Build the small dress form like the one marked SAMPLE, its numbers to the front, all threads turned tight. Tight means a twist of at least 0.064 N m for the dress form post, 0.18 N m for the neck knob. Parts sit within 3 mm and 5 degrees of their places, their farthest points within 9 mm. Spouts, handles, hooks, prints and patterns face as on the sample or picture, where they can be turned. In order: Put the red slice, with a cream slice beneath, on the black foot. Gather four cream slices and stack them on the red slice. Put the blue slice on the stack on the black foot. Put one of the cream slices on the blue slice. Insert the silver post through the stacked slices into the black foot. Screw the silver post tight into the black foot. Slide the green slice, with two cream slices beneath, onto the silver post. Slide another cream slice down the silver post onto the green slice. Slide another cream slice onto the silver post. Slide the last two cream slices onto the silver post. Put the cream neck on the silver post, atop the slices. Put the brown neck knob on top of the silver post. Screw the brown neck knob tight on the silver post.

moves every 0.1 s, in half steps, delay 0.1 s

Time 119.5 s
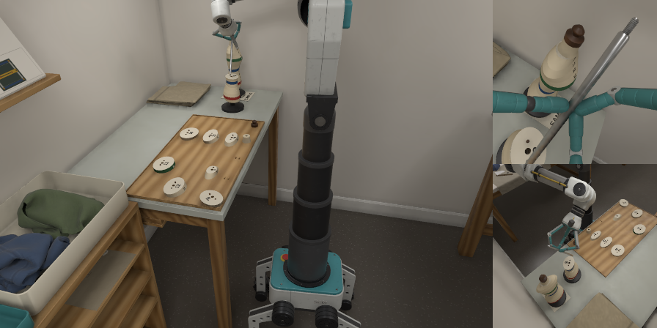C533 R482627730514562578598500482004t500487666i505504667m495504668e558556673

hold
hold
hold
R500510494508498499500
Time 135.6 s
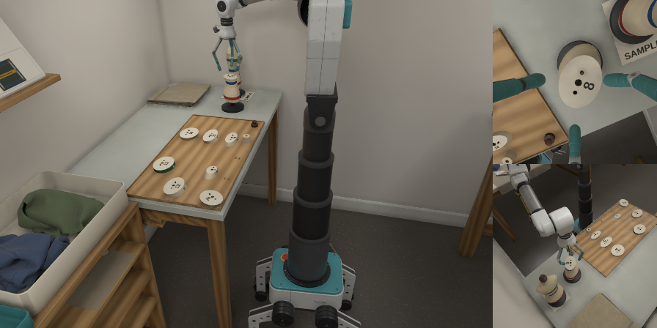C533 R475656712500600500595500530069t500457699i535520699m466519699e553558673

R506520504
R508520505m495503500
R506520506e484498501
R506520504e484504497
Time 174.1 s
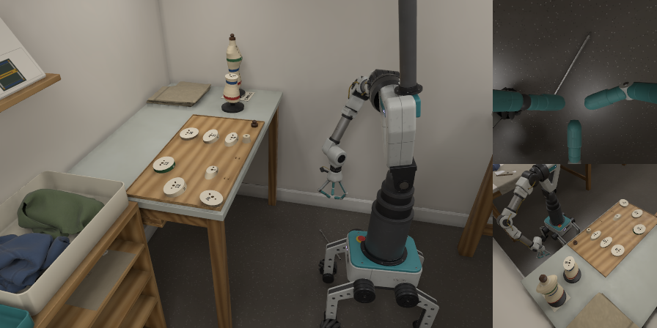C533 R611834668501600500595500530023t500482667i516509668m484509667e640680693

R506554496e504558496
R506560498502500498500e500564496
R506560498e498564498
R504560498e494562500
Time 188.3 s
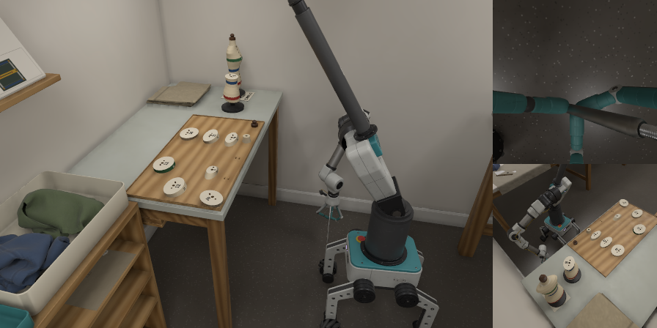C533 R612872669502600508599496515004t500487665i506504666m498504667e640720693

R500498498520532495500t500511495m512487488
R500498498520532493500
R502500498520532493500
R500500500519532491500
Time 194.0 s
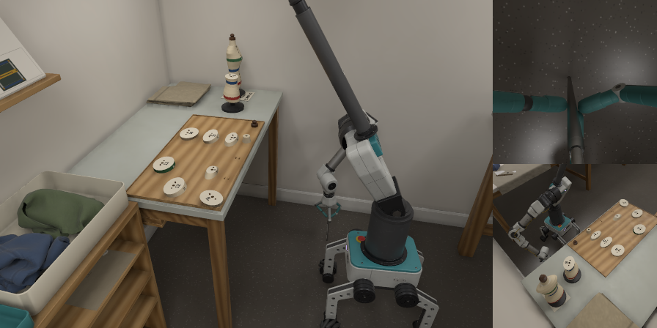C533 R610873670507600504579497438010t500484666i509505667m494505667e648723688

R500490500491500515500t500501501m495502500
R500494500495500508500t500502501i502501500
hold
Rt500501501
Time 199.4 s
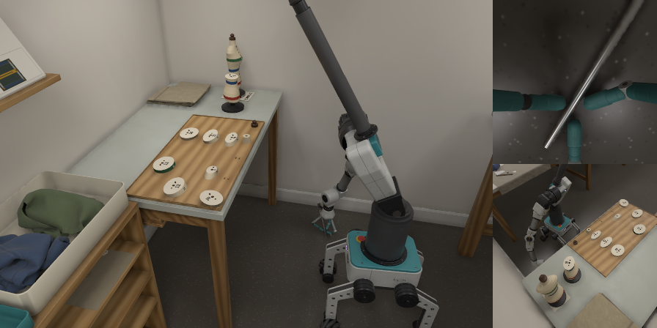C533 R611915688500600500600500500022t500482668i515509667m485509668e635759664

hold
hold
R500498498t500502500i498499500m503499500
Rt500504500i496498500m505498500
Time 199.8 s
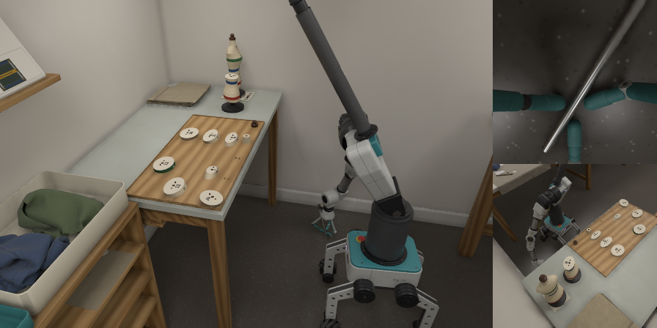C533 R611916688500600500600500499021t500483667i515508667m485508668e634760662

Ri496498500m504498500
Rt500504501i496497500m504497500
Rt500504501i496497500m504497500
Rt500499501i496497500m504497500
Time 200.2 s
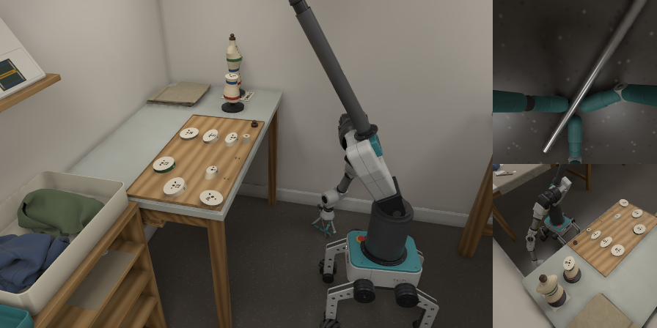C533 R611916688500600500600500499011t500486667i510506668m490506668e634760663

R504498500500500500500i495497500m505497500
Rt500499500m500500499
Ri495497499
Rt500501499i499498498m502498498
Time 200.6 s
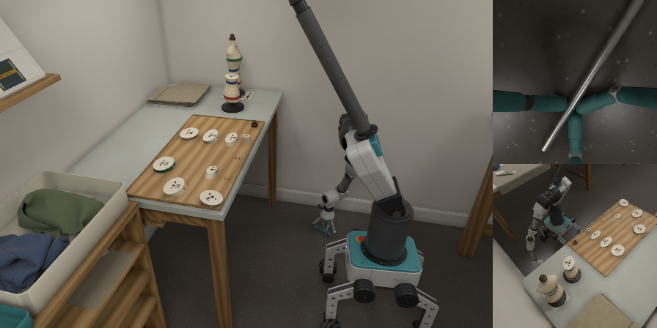C533 R612916688500600500600500499008t500485667i506504668m492505667e635760662

Rt500504498i496497496m506496497
Rt500507497i493495495m509494496
Rt500508496i492495495m508495495
hold
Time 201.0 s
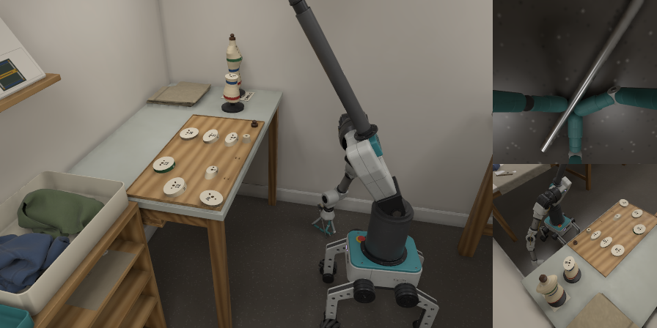C533 R612916688500600500600500499005t500485666i504503667m495503666e635760662

Rm507495496
hold
hold
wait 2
R498496500
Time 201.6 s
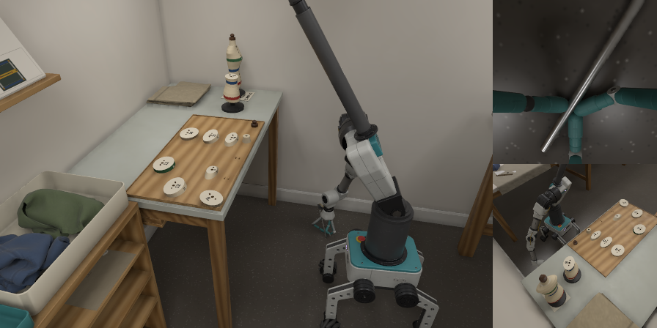C533 R612917688500600500600500499004t500486666i504503667m495504666e634760662

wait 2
R499492484
R498490468
R499492448
R500494434
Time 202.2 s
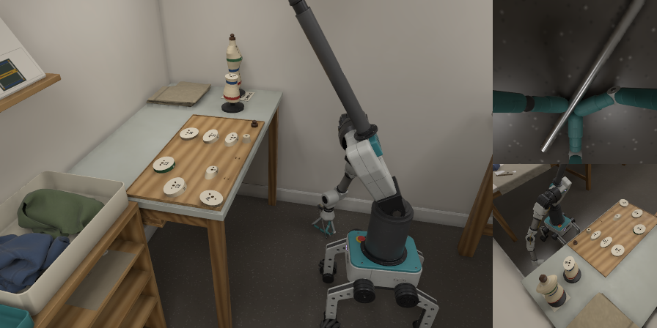C533 R611916685500600500600500499004t500486666i504503667m495504666e635759664

R499494426
R499494424
R499494422
R501494422
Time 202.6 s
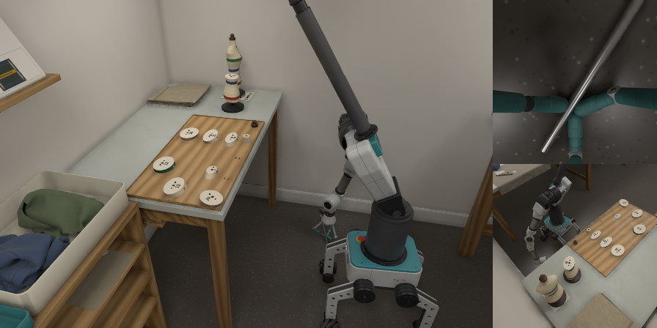C533 R611916674500600500600500500004t500486666i504503667m495504666e635757667

R499494420
R499494422
R499494422
R501496426
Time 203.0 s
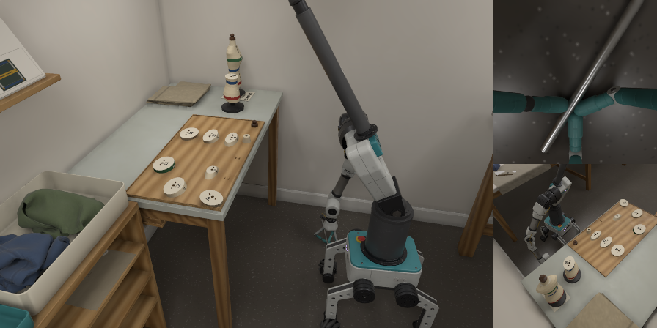C533 R611916661500600500600500500004t500486666i504503667m495504666e636757667

R500498438
R499500454
hold
R501498484
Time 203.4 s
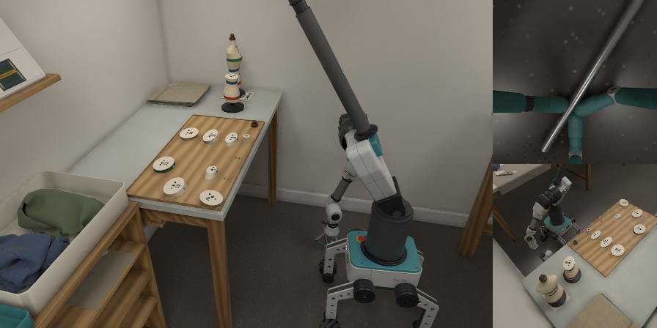C533 R611916651500600500600500499004t500486666i504503667m495504666e638758663

hold
hold
hold
hold
hold
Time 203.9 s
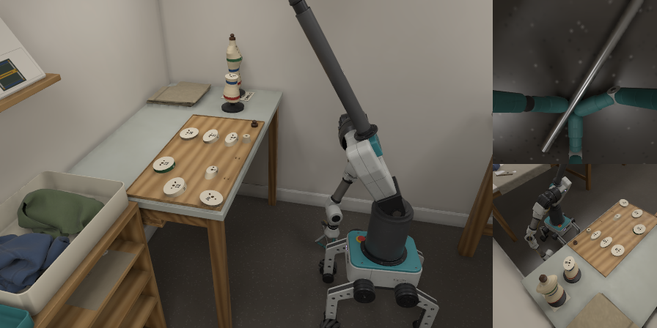C533 R611916650500600500600500499004t500486666i504503667m495504666e638759663

R500496498
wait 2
Rt500506497i493495495
Rt500504498i498498497m503498497
Rt500499500i505502499m495502500
Rt500496501i511505501m490505501
Ri511505502m488505502
Rt500497501i508504501
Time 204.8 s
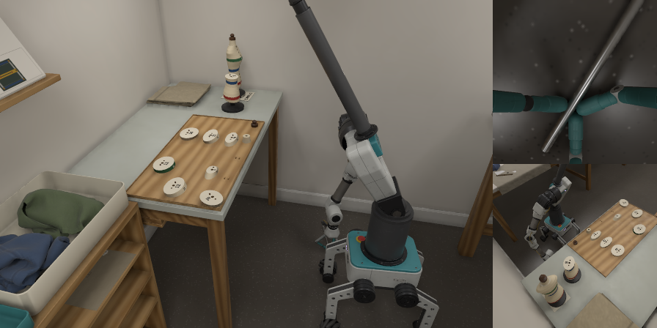C533 R611916650500600500600500499017t500483667i512507667m488507667e638759663

Ri502502500m497501500
R500486500
R500476506i499500500m501500500
R502474526
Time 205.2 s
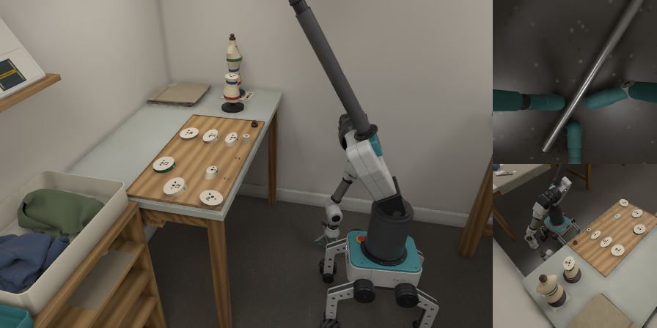C533 R611916650500600500600500499025t500481667i516510667m483509667e639758664

R501480550
R503490568
R501494578
R502496584
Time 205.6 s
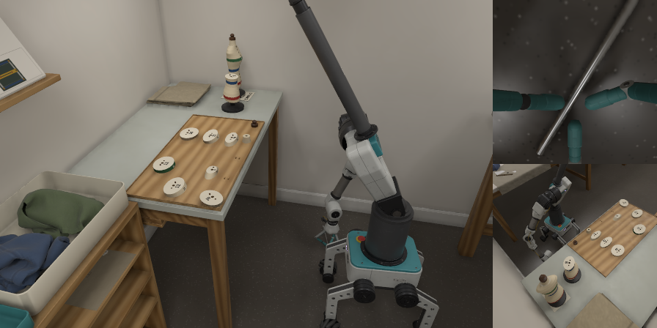C533 R611913657500600500600500499024t500481667i516510667m484509668e638755667

R500496586
R499496580
R501496572
R499496548
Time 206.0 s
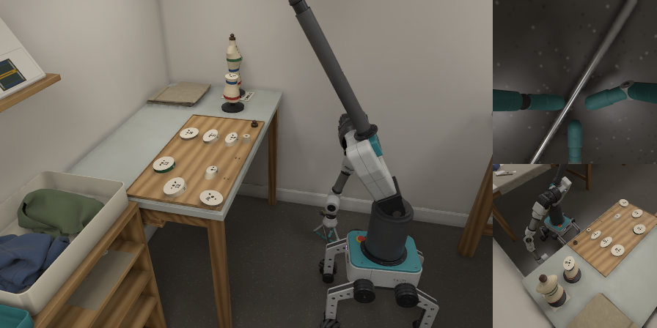C533 R612913672500600500600500500024t500481667i516510667m484509668e634754671

hold
hold
hold
hold
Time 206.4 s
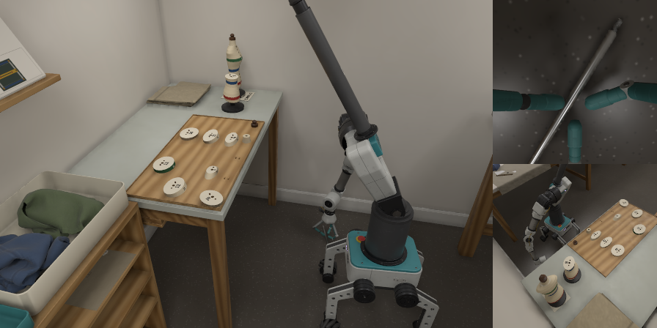C533 R611913676500600500600500499024t500481667i516510667m484509668e635754670

hold
R496500498
R494504498
R494508498
R496508498
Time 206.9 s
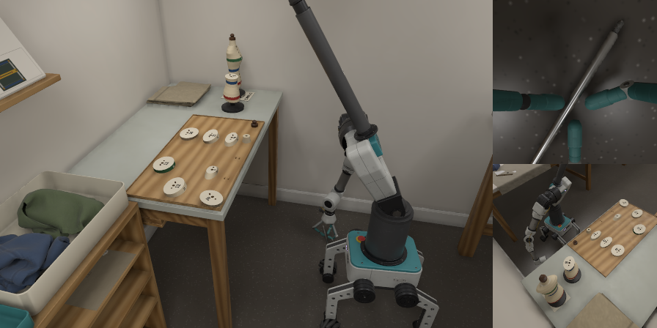C533 R611914677500600500600500499024t500481667i516510667m484509668e634755669

R498510498
R498510498
hold
hold
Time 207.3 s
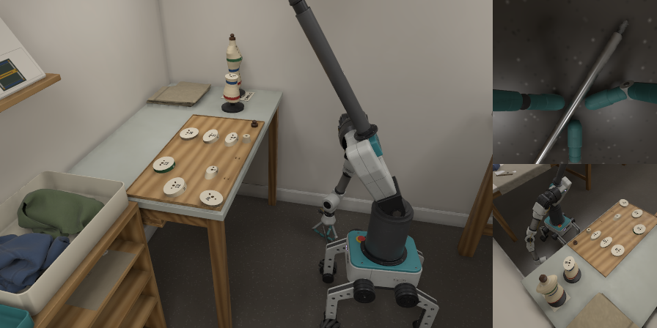C533 R611916677500600500600500499024t500482667i516510667m484509668e634757666

Rt500500501
Rt500502501i498498500m502499500
Rt500504501i496497500m504497500
Rt500504501m504497500
Rt500504501i496497500m504497500
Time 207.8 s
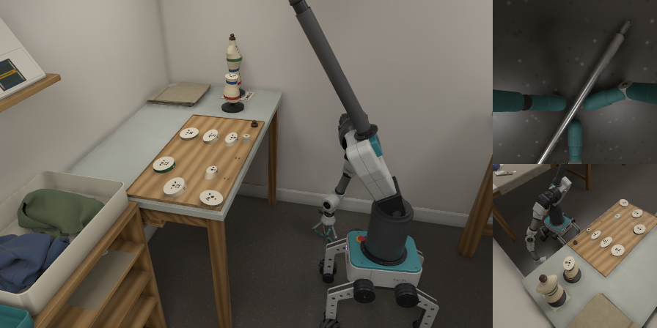C533 R610916677499600500600501499020t500484667i514508667m486508668e634757666

Rt500504500i496498500m504498500
Rt500500501i496498500m505498500
Rt500499500i501500500m505497500
Ri501500500m504497500
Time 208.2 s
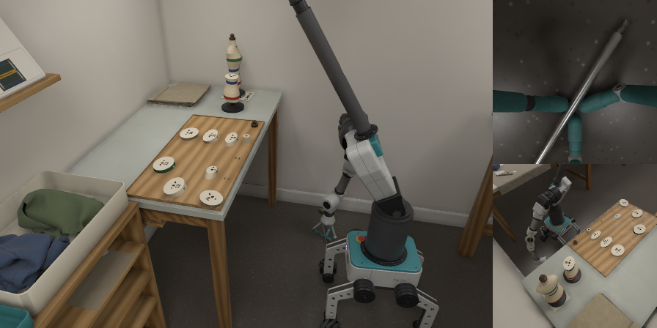C533 R610916677499600500600501499010t500485667i509506668m492506668e634757666

Rm504497500
Rm505497500
Rt500502499i497498498m503498498
Rt500505497i493496496m505496495
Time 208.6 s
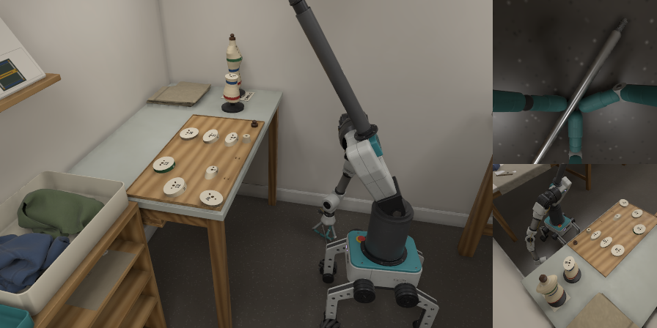C533 R610916677500600500600500499009t500484667i510506668m495504668e634757666

Rt500508496i492495495m507495494
Rm506495495
Ri494497497
hold
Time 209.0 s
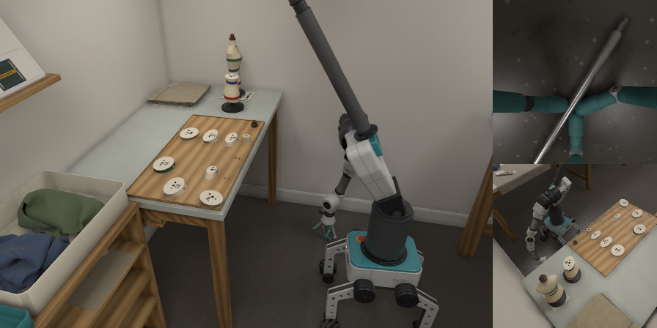C533 R611917676500600500600500499005t500486666i506504665m497504666e634758666

hold
R500490500
R500482500
R498468500
R498456498
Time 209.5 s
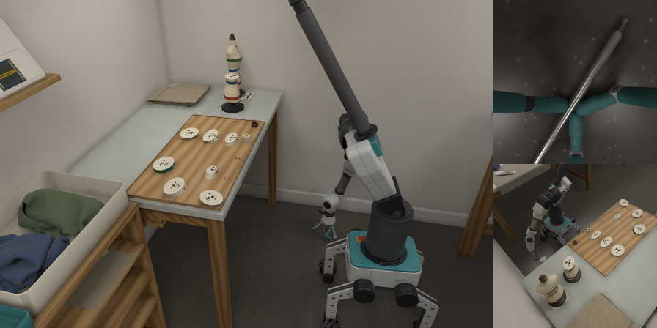C533 R611916677500600500600500499005t500486666i506504666m497504666e634756669

R500442498e492446561
R500434498
R500430498
R502430496
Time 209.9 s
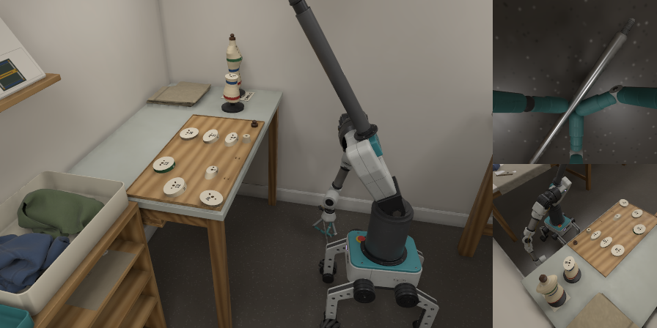C533 R610907677499600501600501500005t500486666i506504666m497504666e633746679

R502430494
R500432494
R502438494
R500444496
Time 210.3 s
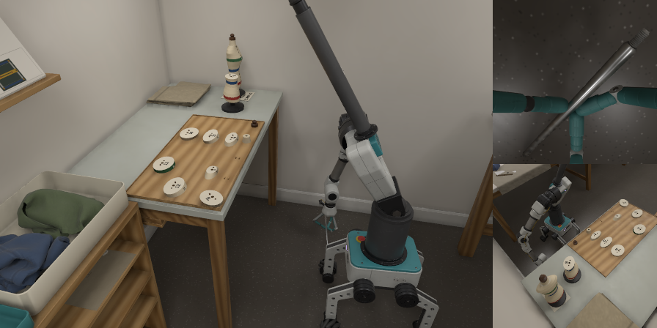C533 R610897677500600500600500499005t500486666i506505666m497504666e635737685

R500450496
R500452498
R500454496
R502454498
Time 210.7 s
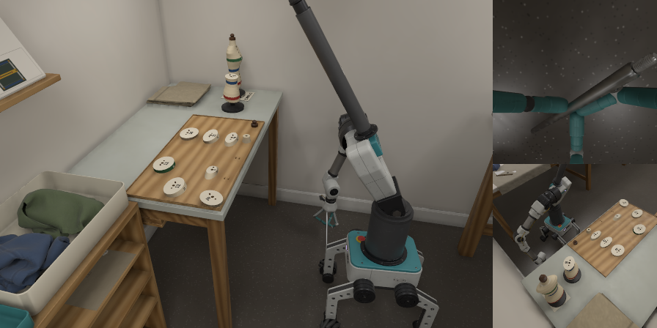C533 R610889677500600500600500499005t500486666i506505666m497504666e636730689

R502456496
R500456498
R502468496
hold
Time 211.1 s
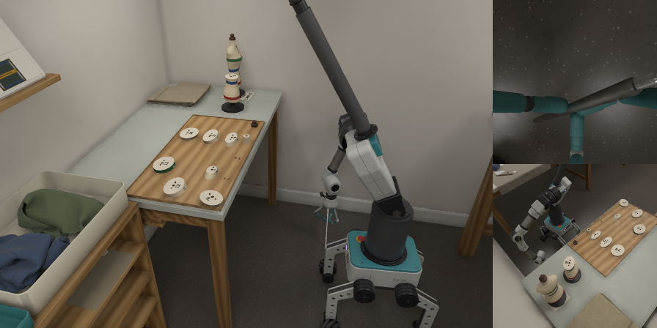C533 R610883677500600500600500500005t500486666i506505666m497504666e636724692

hold
R500494498
hold
hold
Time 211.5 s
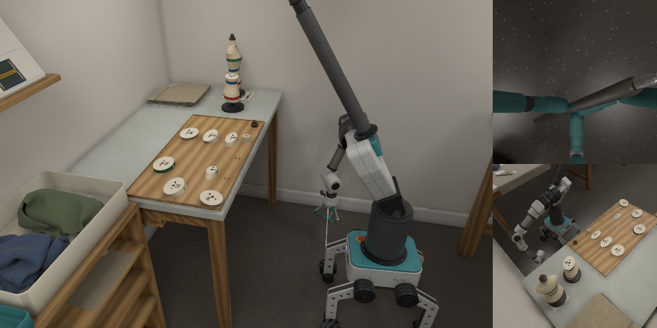C533 R611882677500600500600500499005t500486666i506505666m497504666e636724692

R504490494506500500500
R501482492512500499500
R501474490522500501500
R500468494530500500500
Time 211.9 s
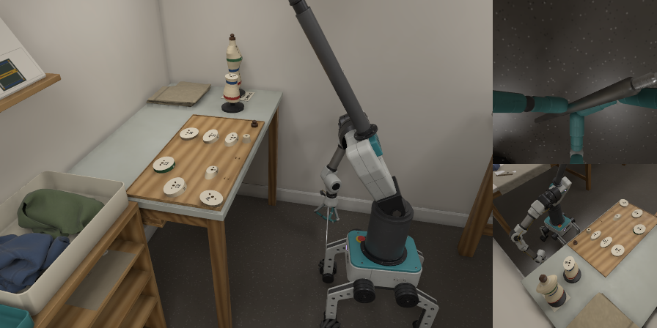C533 R611880676500600504600500500005t500486666i506505666m497504666e638724692

R500466494534500500500
R493466492534500502500e561526460
R494472494528500502500e601540427
R500480500518502501500e601536425
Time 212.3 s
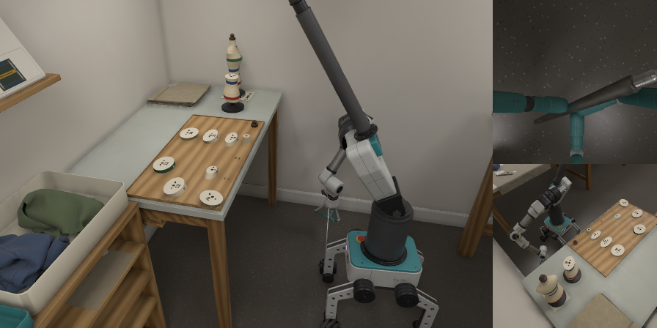C533 R610876676500598521600500500005t500486666i506505666m497504666e648727686

R507486508e569522447
hold
hold
hold
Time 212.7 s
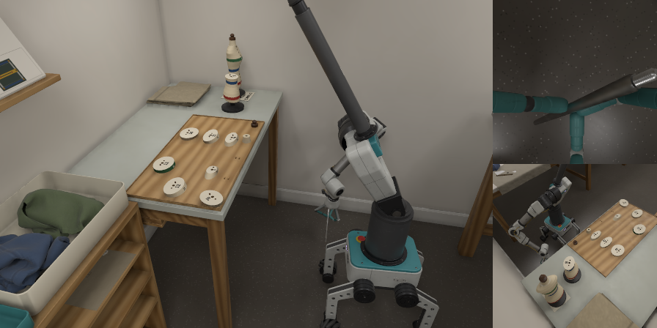C533 R611874677500596526600500499005t500486666i506505666m497504666e657729679

hold
R498494498502506500500
R496492498502516500500
R494490500500526500500
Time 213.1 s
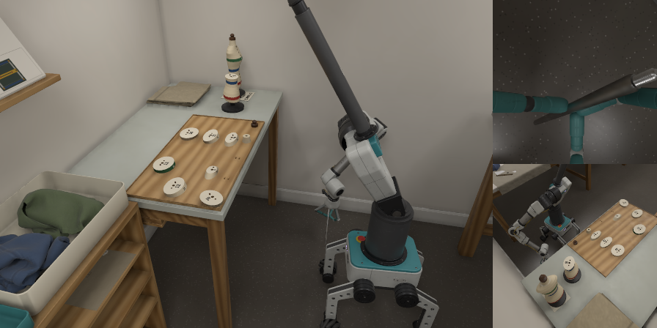C533 R611874677501596527600500497005t500486666i506505666m497504666e658730679

R492488501500532502500
R492486501500536500500m505493496
R490484501502538500500
R490484501502538500500
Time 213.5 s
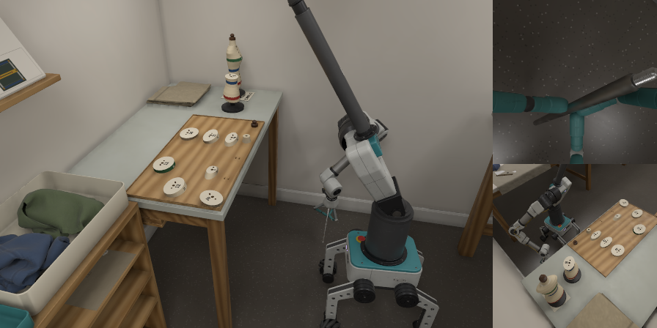C533 R610872677505596526598500480005t500486666i506505666m497504667e659731677

R490486499502538500500
R492488501500532500500
R494490500500526500500
R498492500500516500500
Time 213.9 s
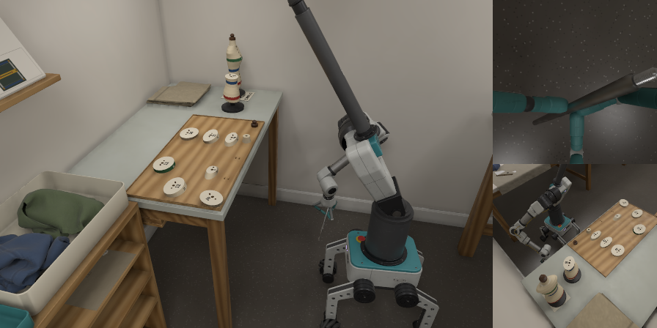C533 R608871677511596525592500460005t500486666i506505666m497504667e659734675

hold
hold
hold
hold
